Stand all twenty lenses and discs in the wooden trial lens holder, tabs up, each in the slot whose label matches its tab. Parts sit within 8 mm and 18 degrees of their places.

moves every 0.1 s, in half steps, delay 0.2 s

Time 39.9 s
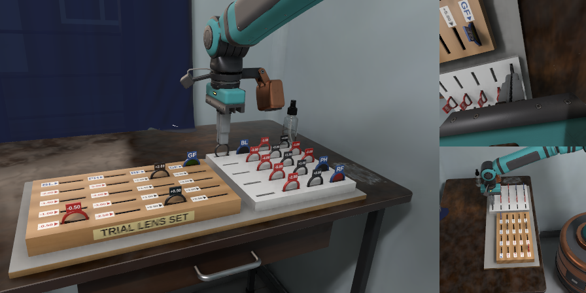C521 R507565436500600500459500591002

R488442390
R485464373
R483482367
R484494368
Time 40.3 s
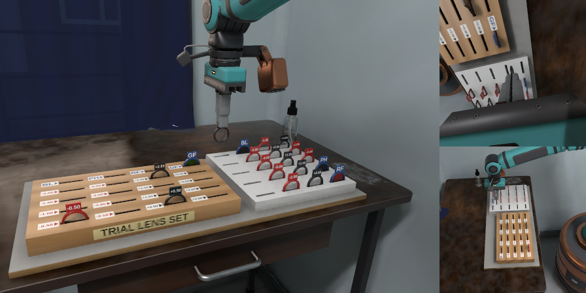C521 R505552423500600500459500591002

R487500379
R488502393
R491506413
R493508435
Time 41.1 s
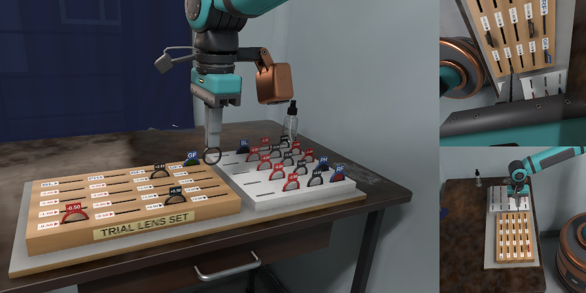C521 R501553392500600500459500591002

hold
hold
R502518499
R502540499
R502552499
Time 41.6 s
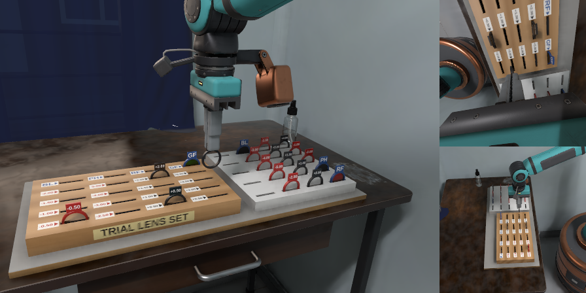C521 R501553391500600500459500591002

R500552500
R500546497
R502540499
R502534499
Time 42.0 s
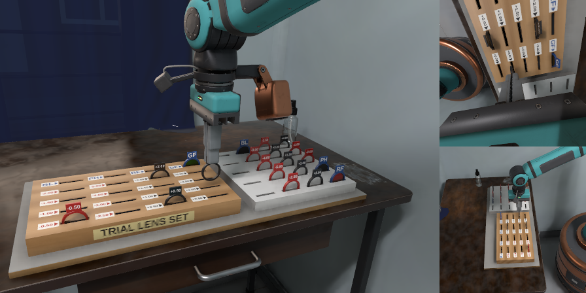C521 R501562391500600500459500591002

R502526499
R502516499
hold
hold
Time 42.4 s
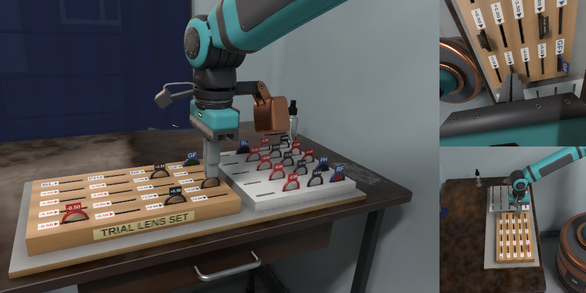C521 R501567391500600500459500591002

hold
R502502499500500500520
hold
hold
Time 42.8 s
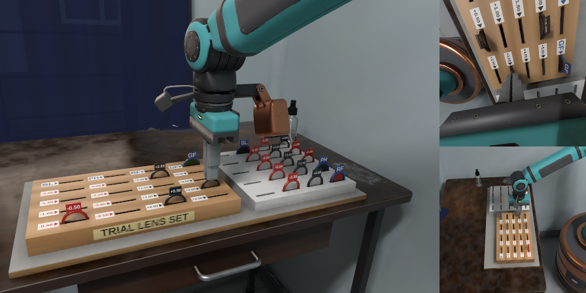C521 R501568391500600500459500591006

hold
R500488497
R500476497
R511462501
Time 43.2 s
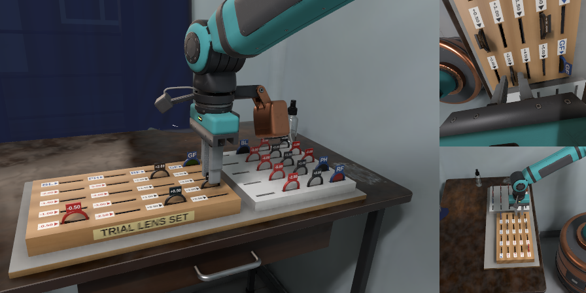C521 R501568391500600500459500591022

R532452503
R565454508
R597464511
R619480514
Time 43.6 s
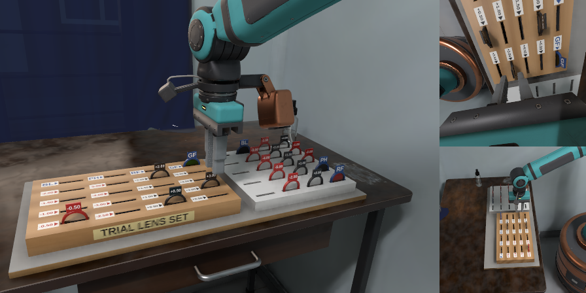C521 R504563392500600500459500591022

R631492515
R626500516
R617506513
R595512512
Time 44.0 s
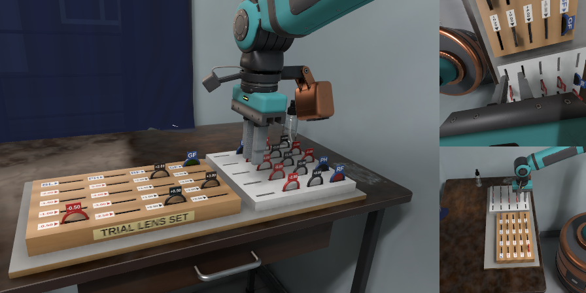C521 R523559394499600500459500591022

R573516509502500499500
R549516505
R528514501
hold
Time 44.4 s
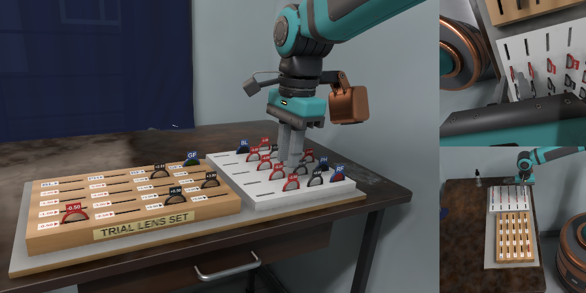C521 R538562396499600500459500591022

hold
hold
hold
R499520498
R499538498
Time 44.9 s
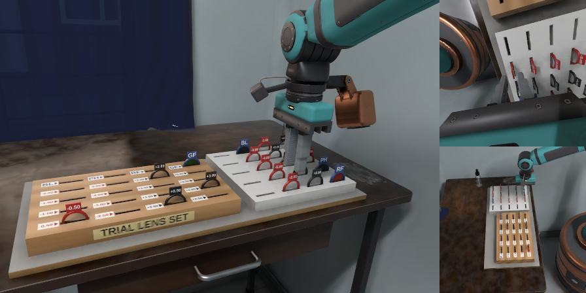C521 R541563396500600500459500591022

R500540500
R502528499500500500478
hold
R500502497
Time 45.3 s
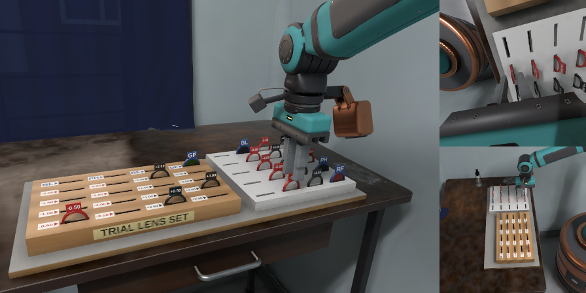C521 R540569397500600500459500591022

hold
hold
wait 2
R500484500
R499468498
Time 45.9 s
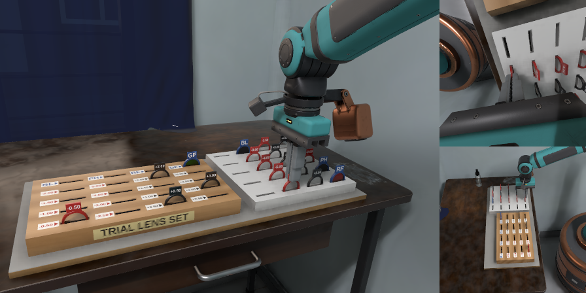C521 R540569396500600500459500591002

R498444497
R489426493
R464420483
R432424471
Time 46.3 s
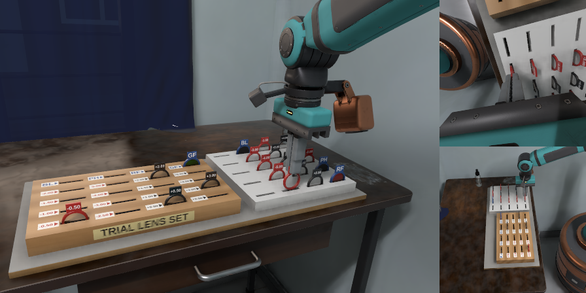C521 R540564396500600500459500591002

R404444458
R388464453
R378482447
R376492447
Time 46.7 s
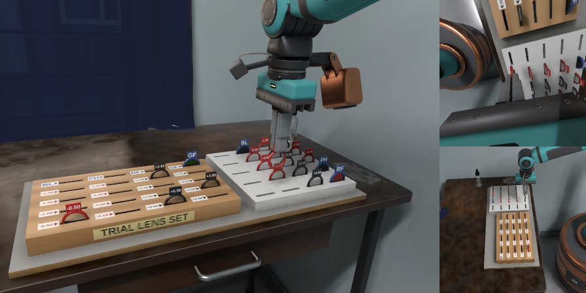C521 R529553392501600500459500591002

R374496446
R376498447
R376500447
R376500447
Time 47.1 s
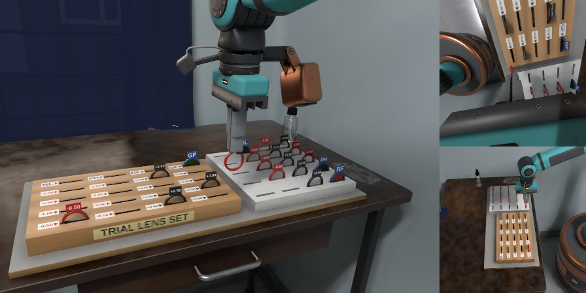C521 R509551383501600500459500591002

R376500447
R378500447
R389504452
R403504459
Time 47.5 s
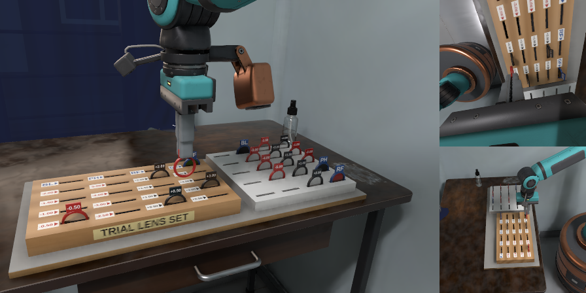C521 R488551375501600500459500591002

R424506468
R442510474
R465508484
R481506492
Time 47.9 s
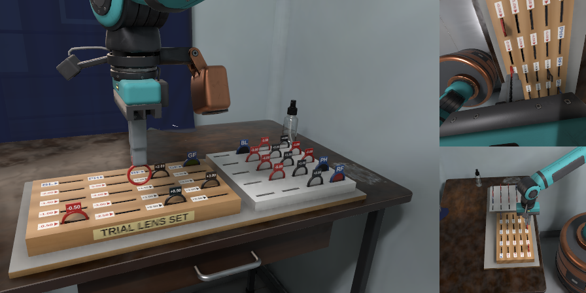C521 R472552369501600500459500591002

hold
hold
hold
hold
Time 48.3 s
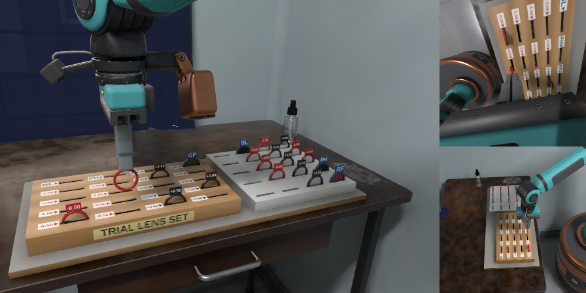C521 R469554367500600500459500591002

hold
hold
R504498499
hold
hold
R502498499
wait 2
R502518499
R502538499
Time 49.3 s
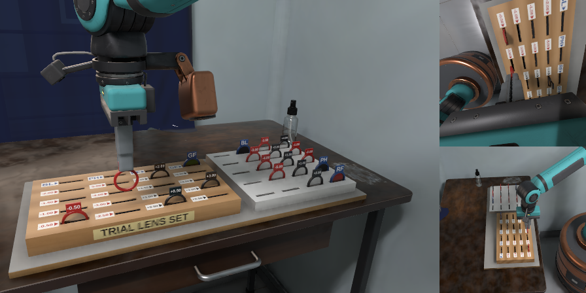C521 R469554367500600500459500591002

R502552499
R502552499
R504544499
R504538499
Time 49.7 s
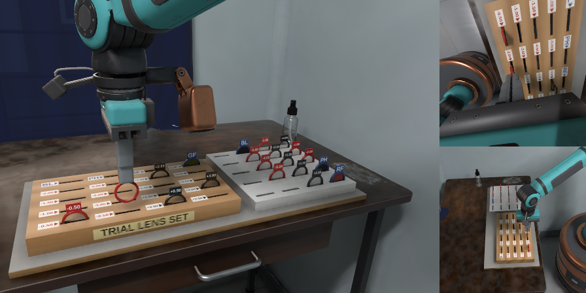C521 R469560367500600500459500591002

R502532499
R502526499
R502516499
hold
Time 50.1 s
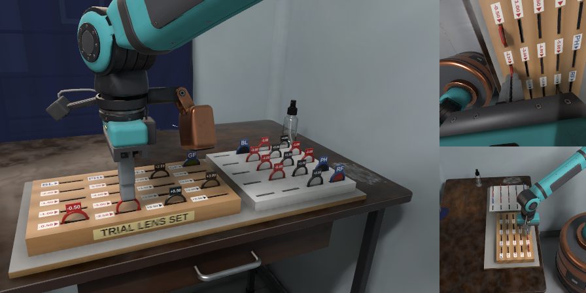C521 R469567367500600500459500591002

hold
R502502499500500500520
hold
hold
hold
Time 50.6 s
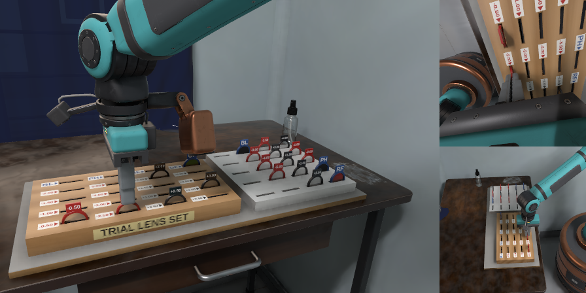C521 R469568367500600500459500591006

R502494499
R502482499
R506468501
R521454511
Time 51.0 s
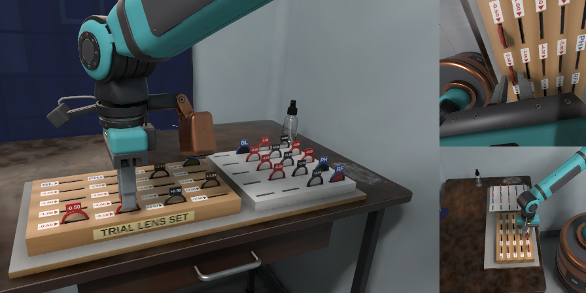C521 R469568367500600500459500591022

R545450526
R576458545
R602472560
R618486571
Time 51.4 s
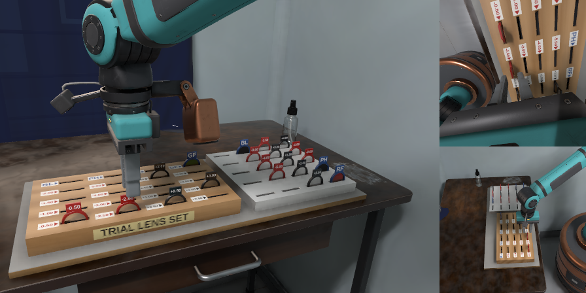C521 R471563369500600500459500591022

R625494573
R626496574
R626498574
R626498574
